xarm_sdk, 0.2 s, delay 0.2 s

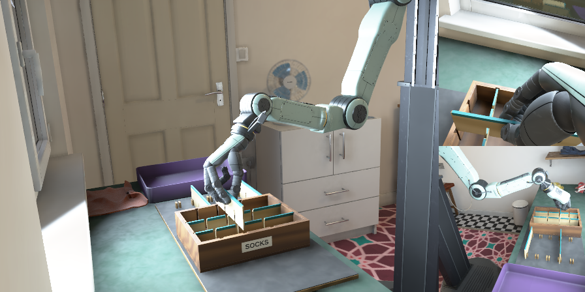R 709 171 145, -1 39 -92, 98 -17 -9, 0, tips 19 47 148, 30 63 150, 8 69 149, -14 51 67. Base. Camera 1030 1131 525, -29 -93 -23, -95 32 -7
arm.set_servo_cartesian([709.3, 171.4, 145.0, -174.6, -22.6, 78.0])
arm.set_gripper_position(0)
arm.move_thumb(19.0, 47.2, 148.0)
arm.move_index(30.3, 63.1, 149.7)
arm.move_middle(7.9, 68.6, 148.9)
arm.move_ring(-13.6, 51.3, 67.4)
base.move(0.0, 0.0, 0.0)

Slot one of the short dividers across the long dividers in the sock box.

arm.set_servo_cartesian([707.5, 174.4, 138.9, -174.7, -22.6, 77.7])
arm.move_thumb(21.8, 59.2, 144.0)
arm.move_index(28.7, 54.5, 146.4)
arm.move_middle(7.3, 63.8, 146.6)
arm.move_ring(-13.5, 50.5, 68.0)
base.move(0.1, 0.0, 0.0)
